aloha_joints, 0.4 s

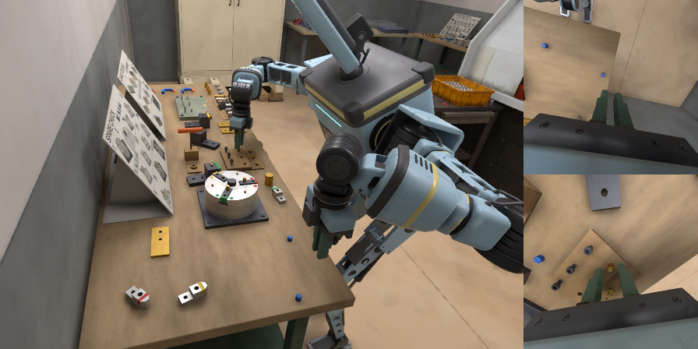R joints 105 71 -81 136 83 -90 97, 364 -294 47, 1 0 -100, -54 -84 0, 28. L joints 135 85 -88 120 -79 105 37, 379 427 182, -1 0 -100, 1 100 0, 12. Torso joints 379. Base. Camera 672 862 661, -29 -80 -53, -95 29 8
[2.359, 1.480, -1.541, 2.101, -1.386, 1.832, 0.638, 0.11, 1.824, 1.242, -1.420, 2.368, 1.442, -1.564, 1.696, 0.25, 0.379, 0.000, 0.000, 0.000]

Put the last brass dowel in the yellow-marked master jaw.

[2.357, 1.480, -1.543, 2.102, -1.387, 1.829, 0.638, 0.11, 1.824, 1.241, -1.476, 2.360, 1.403, -1.525, 1.695, 0.25, 0.380, 0.000, 0.000, 0.000]
